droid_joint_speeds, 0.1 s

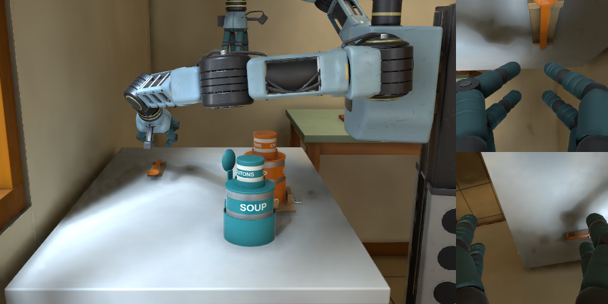R joints -24 130 41 99 127 -93 -57, 437 -292 296, 0 0 -100, 0 100 0, 112, tips 19 -66 131, 19 66 131, -19 66 131, -19 -66 131. L joints 86 17 -98 62 -49 45 32, 597 -71 104, 10 -76 -65, 99 12 2, 24, tips 19 20 131, 19 -20 131, -19 -20 131, -19 20 131. Torso joints 671. Base. Camera 163 1139 396, 20 -95 -25, -98 -20 0

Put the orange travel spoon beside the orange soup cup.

[0.00, 0.00, 0.00, 0.00, 0.00, 0.00, 0.00, 0.00, 0.000, 0.000, 0.000, 0.000, 0.000, 0.000, 0.000, 0.000, 0.000, 0.000, 0.000, 0.000, -0.25, -0.09, 0.16, -0.23, 0.10, -0.07, -0.24, 0.78, 0.000, 0.000, 0.000, 0.000, 0.000, 0.000, 0.000, 0.000, 0.000, 0.000, 0.000, 0.000, 0.000, 0.000, 0.000, 0.00]
